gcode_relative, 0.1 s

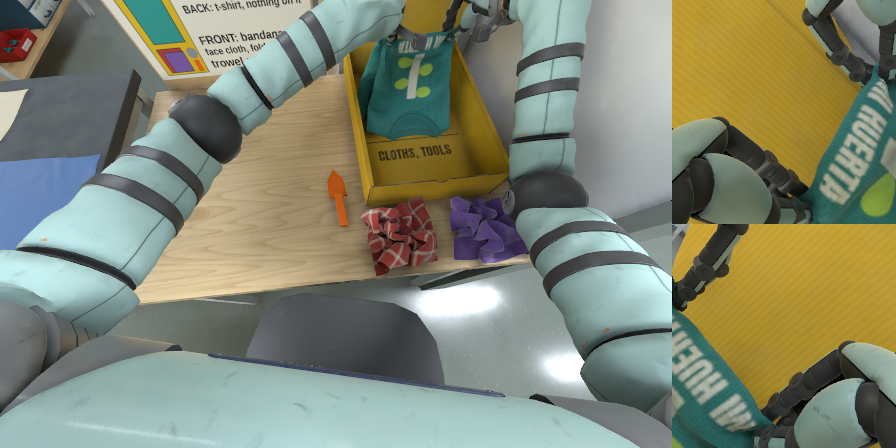R 754 -157 938, 34 17 -93, 82 42 38, 1, tips 14 29 105, 19 43 105, 4 43 106. L 727 -39 938, 37 -8 -93, -90 21 -38, 2, tips 12 -32 106, 18 -45 106, 3 -47 105. Base. Head 7 55. Camera 181 8 1249, 35 7 -93, 11 -99 -3

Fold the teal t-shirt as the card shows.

T1 G91 G1 X-0.2 Y0.1 Z-1.0 A0.0 B0.0 C0.0 S0.0
T2 G91 G1 X0.2 Y0.1 Z-1.0 A0.0 B0.0 C0.0 S0.0
